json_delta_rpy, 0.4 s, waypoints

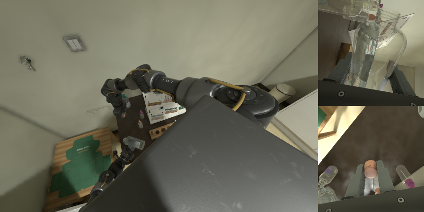R 599 -148 151, 0 0 -100, 56 -83 0, 22. L 389 -96 92, 27 -96 0, -3 -1 100, 62. Base. Head -44 54. Camera 103 -51 863, 42 -41 -81, -70 -72 0

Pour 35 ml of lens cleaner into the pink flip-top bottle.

{"right": {"position": {"x": -0.1, "y": 0.0, "z": 0.4}, "rotation": {"roll": -0.2, "pitch": -0.2, "yaw": 0.3}, "grip": 0.12}, "left": {"position": {"x": -0.1, "y": 0.0, "z": 0.3}, "grip": 0.51}, "base": {"forward": -0.1, "left": 0.0, "turn_left": 0.1}, "head": {"pan": 0.1, "tilt": 0.0}}
